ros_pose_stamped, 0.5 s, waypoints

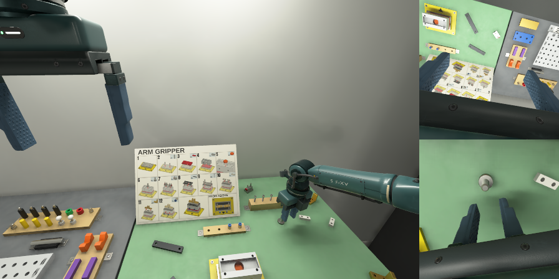R 517 -351 65, 0 0 -100, 26 -97 0, 30. L 325 137 511, 0 0 -100, 0 100 0, 110. Base. Head -6 26. Camera 120 -10 599, 89 -10 -44, -11 -99 0
right_pose: {position: {x: 0.5169, y: -0.3513, z: 0.0650}, orientation: {x: -0.992, y: -0.129, z: 0.002, w: 0.001}}
right_gripper: {position: 0.0303}
left_pose: {position: {x: 0.3247, y: 0.1368, z: 0.5107}, orientation: {x: 0.000, y: -1.000, z: 0.001, w: 0.000}}
left_gripper: {position: 0.1100}
base: {forward: 0.0000, left: 0.0000, turn_left: 0.000}
head: {pan: -0.108, tilt: 0.460}

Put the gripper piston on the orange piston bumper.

right_pose: {position: {x: 0.5356, y: -0.3455, z: 0.0497}, orientation: {x: -0.992, y: -0.129, z: 0.002, w: 0.000}}
left_pose: {position: {x: 0.3248, y: 0.1367, z: 0.5106}, orientation: {x: 0.000, y: -1.000, z: 0.001, w: 0.000}}
base: {forward: -0.0001, left: 0.0000, turn_left: 0.000}
